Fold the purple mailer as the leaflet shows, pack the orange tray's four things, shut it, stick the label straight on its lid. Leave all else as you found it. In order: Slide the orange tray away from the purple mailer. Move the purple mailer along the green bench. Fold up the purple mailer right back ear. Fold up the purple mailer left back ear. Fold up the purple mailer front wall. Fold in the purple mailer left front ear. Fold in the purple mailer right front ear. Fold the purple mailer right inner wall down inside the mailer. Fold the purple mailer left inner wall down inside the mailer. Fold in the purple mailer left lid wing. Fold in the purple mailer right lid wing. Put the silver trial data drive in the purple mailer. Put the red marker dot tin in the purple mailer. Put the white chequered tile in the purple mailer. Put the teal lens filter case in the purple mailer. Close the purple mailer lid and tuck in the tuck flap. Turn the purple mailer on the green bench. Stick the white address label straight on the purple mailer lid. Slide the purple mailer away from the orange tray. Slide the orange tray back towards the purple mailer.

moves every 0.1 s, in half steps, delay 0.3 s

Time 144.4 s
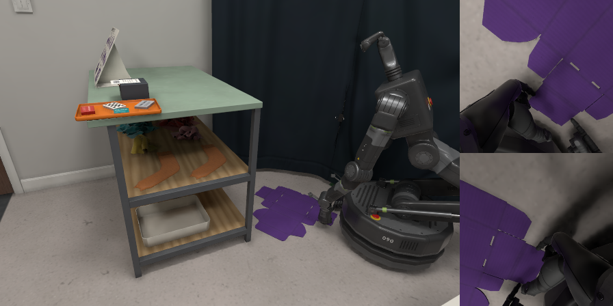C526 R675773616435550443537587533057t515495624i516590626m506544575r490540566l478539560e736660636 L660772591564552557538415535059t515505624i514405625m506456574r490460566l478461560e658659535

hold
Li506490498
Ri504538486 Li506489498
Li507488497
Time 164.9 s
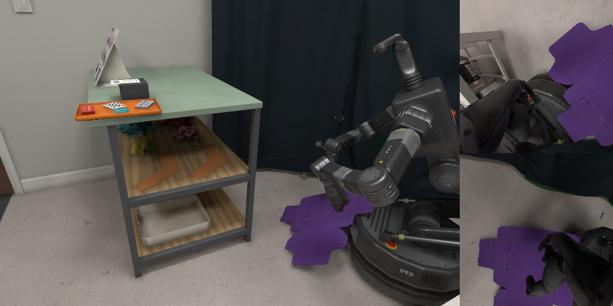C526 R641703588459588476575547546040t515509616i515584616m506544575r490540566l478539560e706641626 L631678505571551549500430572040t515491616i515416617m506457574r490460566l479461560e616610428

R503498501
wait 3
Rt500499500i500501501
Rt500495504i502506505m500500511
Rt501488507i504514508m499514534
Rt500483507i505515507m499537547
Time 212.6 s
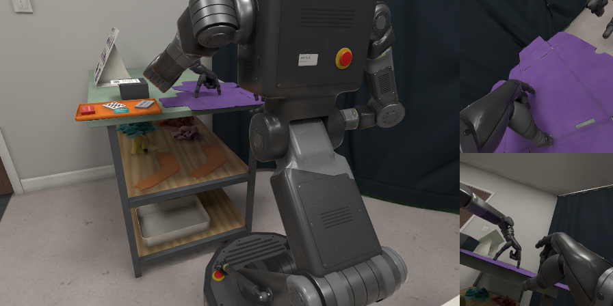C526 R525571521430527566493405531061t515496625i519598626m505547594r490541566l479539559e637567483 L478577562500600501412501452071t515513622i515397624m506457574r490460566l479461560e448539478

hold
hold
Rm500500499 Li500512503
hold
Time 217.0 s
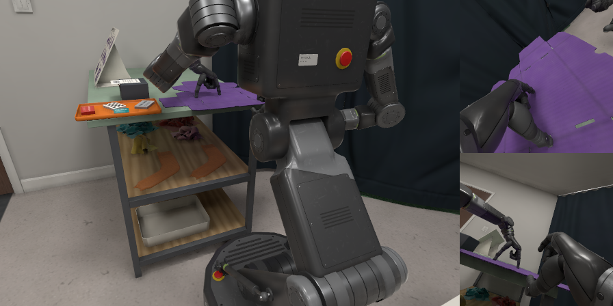C526 R525571521430527566493405531034t515512613i515579611m506543574r490541566l479539559e637567483 L478577562500600501412501452071t515513622i515397625m506457574r490460566l479461560e448539478

Rt501505499i501495498m500500499r500500499l500500499 Li501511502
Rt501508498i501492497m500500497r500500497l500500498
R488494503499500498500t500499499i500501499m500500501r500500501l500500501
R457472511494500494500m500500501r500500502l500500501
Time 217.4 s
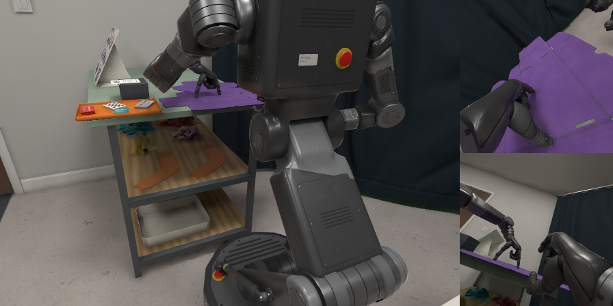C526 R525571521430527566493405531028t516517608i516576609m506544574r490541565l479539559e637567483 L478577562500600501412501452071t515513622i515398625m506457574r490460566l479461560e448539478

R432454523491500489500m500500502r500500502 Lt499494502
R436450537482502480500e447532485
R454454550476504475500e450526490 Lt500494501
R467456555474502474500e453514524 Li502511503
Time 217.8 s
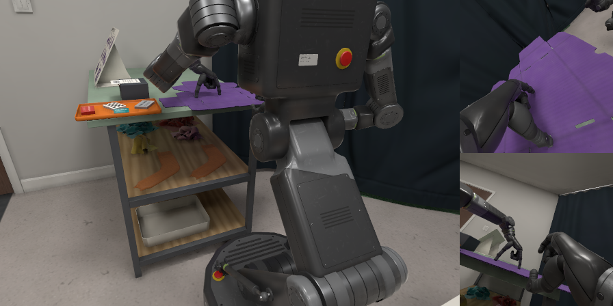C526 R521569522430529566491406533026t516519607i516575607m506544574r490540566l479539559e635568482 L479577562500600501412501452071t515513622i515397624m506457574r490460566l479461560e448539478

R475460564475502473500e456498567
R482464571474502472500e458482597
R486464581470502469500e450472609 Lt499495501
R487462590467502464500e440458616
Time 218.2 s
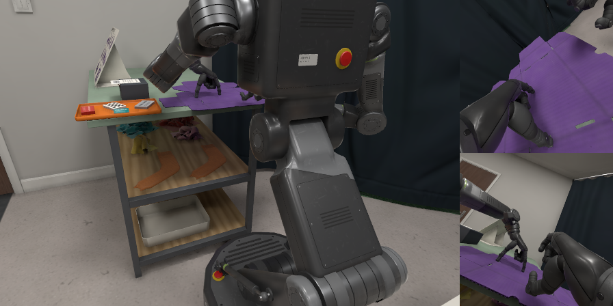C526 R511560531438549561478414547029t516517607i516577607m506544574r490540566l479539559e623573483 L478577562500600501412501452071t515513622i515398624m506457574r490460566l479461560e448539478

R487466593466502463500e437444618
R489468596467500464500 Lt499495501
R496480596481484467500
R505492595495466474500 Li501511502
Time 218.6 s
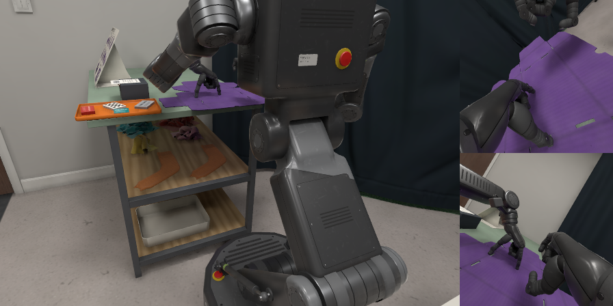C526 R508553548453573549462433563029t516517607i516577607m506544574r490540566l479539559e613568505 L478577562500600501412501452071t515513622i516397625m506457574r490460566l479461560e448539478

R517510594502458477500 Li500511502
R523522593503456479500 Lt498495501
R527534588504454481500
R530542586504454481500
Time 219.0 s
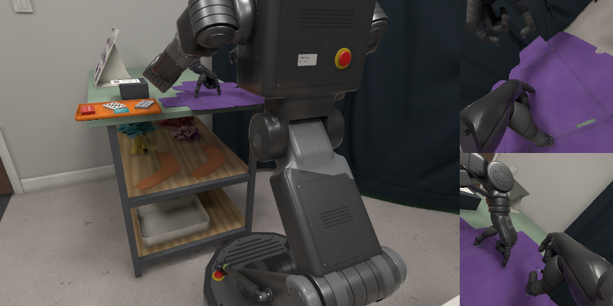C526 R508549567468589534441454566029t516517607i516577607m506544574r490540566l479539559e608553525 L478577563501600501412501452071t516513622i516397625m506457574r490460566l479461560e448539478

R532548585504456481500
R532548585505458482500 Lt498494501
R531550580505466485500
R529554577503476491500
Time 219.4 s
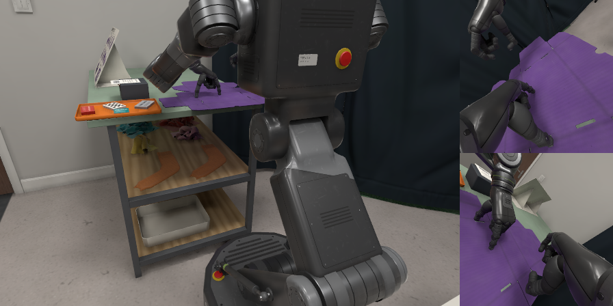C526 R513556586473593526416464541029t516517607i516577607m506544574r490540566l479539559e616538533 L478577562501600501412501452071t515513622i516398624m506457574r490460566l479461560e448539478

R525566563501486494500
R519574547 Li500511502
R509556525
Lt498495501
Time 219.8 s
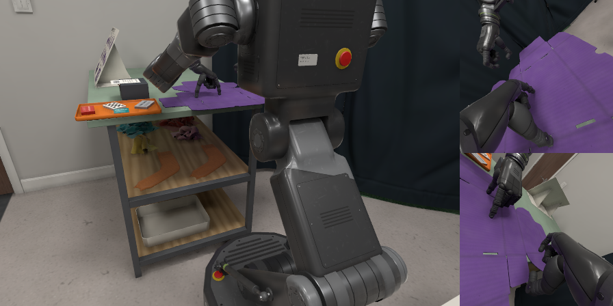C526 R520566603477595522405473517029t516517607i516577607m506544574r490540566l479539559e610533538 L478577562501600501412501452071t515513622i516398624m506457574r490460566l479461560e448539478

Li499511503
hold
R500500500502500499500
Lt498495501
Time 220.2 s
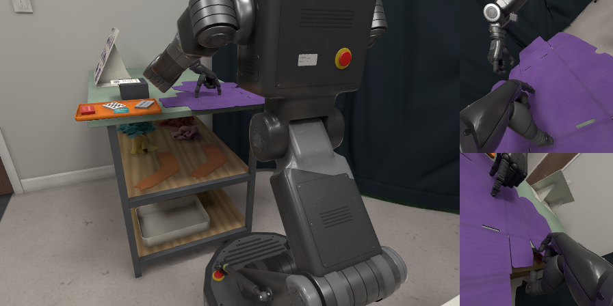C526 R523577610477595522405474515029t516517607i516577607m506544574r490540566l479539559e604535537 L478577563501600501412501452071t515513622i516398624m506457574r490460566l479461560e448539478

Lt498494501
hold
Lt498495501
hold
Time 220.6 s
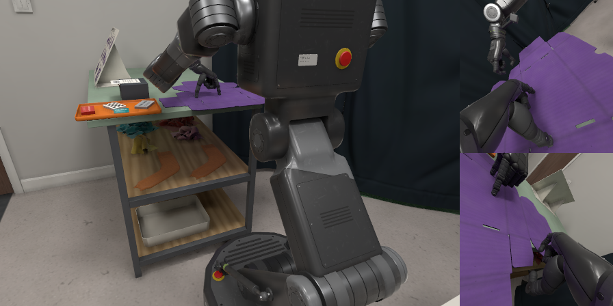C526 R523577610478595523405474515029t516517607i516577607m506544574r490540566l479539559e605535537 L478577562501600501412501452070t515512622i515398625m506457574r490460566l479461560e448539478

hold
hold
Li500510502
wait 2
R497514499502500506500
R499534498503500515500
R499536498503500519500 Li500511502
R499516498502500518500
R492502496500500512500
R484498494
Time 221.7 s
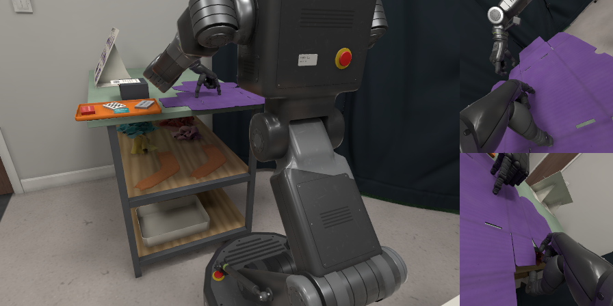C526 R523580609473593524406469515029t516517607i516577607m506544574r490540566l479539559e605538536 L478577562501600501412501452070t515512622i515398625m506457574r490460566l479461560e448539478

R478498493
R477498491
R482496490
R487490494
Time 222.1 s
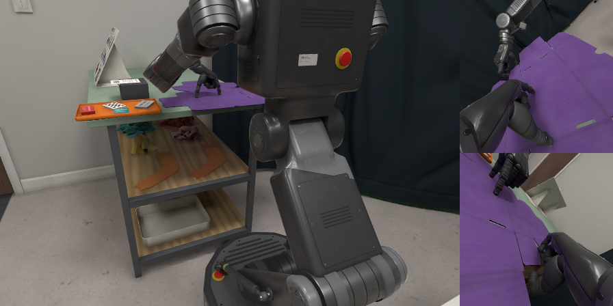C526 R521582609465590524409461514029t516517607i516577607m506544574r490540566l479539559e604542534 L479577562501600501412501452070t515512622i515398625m506457574r490460566l479461560e448539478

R492484498
R491478497
R489474495501500497500
R488470496500500493500
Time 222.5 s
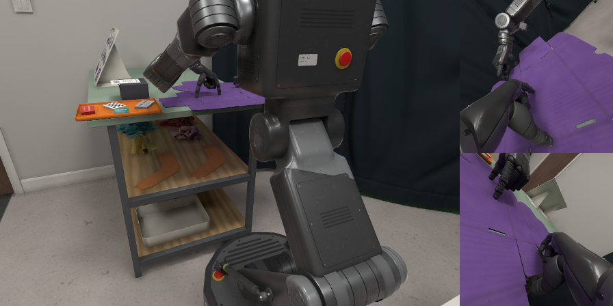C526 R518581607465590524409461514029t516517607i516577607m506544574r490540566l479539559e603542534 L479577562501600501412501452070t515512622i515398625m506457574r490460566l479461560e448539478

R484466494498500489500
R478464493497500488500 Li501511503
R473464489498500487500
R467466486498500487500e483466518
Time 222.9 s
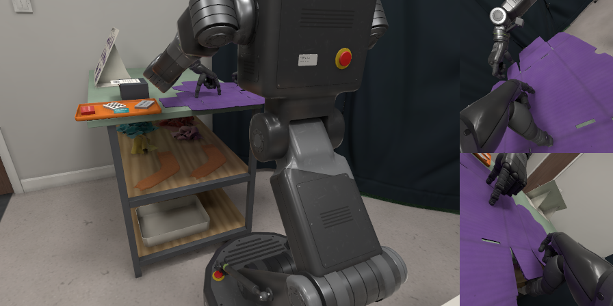C526 R516576606467591525408463514029t516516607i516577607m506544574r490540566l479539559e604540535 L479577562501600501412501452070t515512622i515398625m506457574r490460566l479461560e448539478

R460472483498500489500
R457476483 Li500510502
R455482479
R455490479
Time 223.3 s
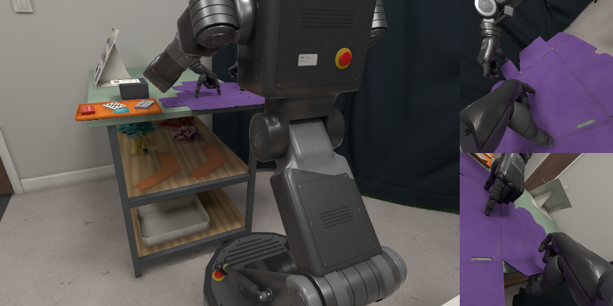C526 R511569604475594523405472515029t516516607i516577607m506544574r490540566l479539559e601534539 L478577562501600501412501452070t515512622i516398625m506457574r490460566l479461560e448539478

R455500479
R459508481
R463512484498500501500
R467516486495496503500
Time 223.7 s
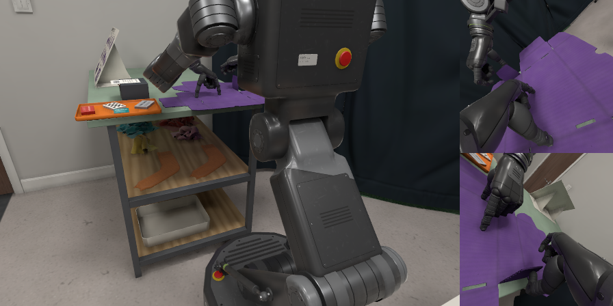C526 R502566600478595523405474515029t516516607i516577607m506544574r490540566l479539559e596531540 L478577562501600501412501452070t515512622i516398625m506457574r490460566l479461560e448539478

R472522487492494505500
R476528489493494507500
R480532492493496507500
R485536491492494505500
